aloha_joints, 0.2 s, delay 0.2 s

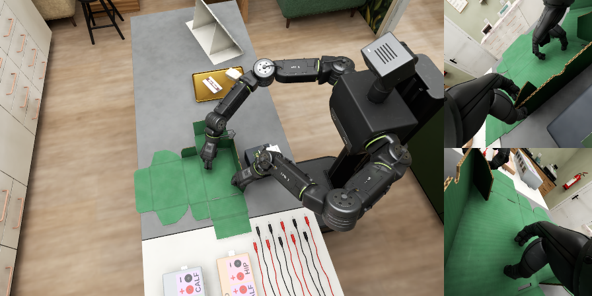R joints 89 21 -105 59 113 -41 -26, 652 -52 14, 0 0 -100, 57 82 1, 48, tips 12 7 104, 20 69 105, 5 67 105, -8 34 54, -18 33 49. L joints 109 33 -118 108 60 -60 86, 549 94 69, 0 0 -100, -100 2 0, 21, tips 13 -26 102, 19 -59 105, 5 -59 103, -9 -34 53, -18 -33 48. Torso joints 611. Base. Camera 679 547 1156, -6 -50 -86, -98 20 -4
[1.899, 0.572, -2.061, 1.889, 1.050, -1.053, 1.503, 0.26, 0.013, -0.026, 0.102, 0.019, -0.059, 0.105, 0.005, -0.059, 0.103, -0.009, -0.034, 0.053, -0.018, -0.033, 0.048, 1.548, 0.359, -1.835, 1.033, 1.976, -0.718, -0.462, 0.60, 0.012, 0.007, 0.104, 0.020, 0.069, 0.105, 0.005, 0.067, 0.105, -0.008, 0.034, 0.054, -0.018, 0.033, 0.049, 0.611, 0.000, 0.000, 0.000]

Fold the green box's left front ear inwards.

[1.889, 0.550, -2.055, 1.849, 1.064, -1.044, 1.484, 0.10, 0.013, -0.027, 0.103, 0.019, -0.050, 0.104, 0.005, -0.052, 0.104, -0.009, -0.034, 0.051, -0.018, -0.033, 0.046, 1.519, 0.351, -1.834, 1.011, 1.979, -0.709, -0.486, 0.59, 0.013, 0.009, 0.104, 0.020, 0.070, 0.105, 0.005, 0.069, 0.105, -0.008, 0.034, 0.054, -0.018, 0.033, 0.050, 0.609, 0.000, 0.000, 0.000]
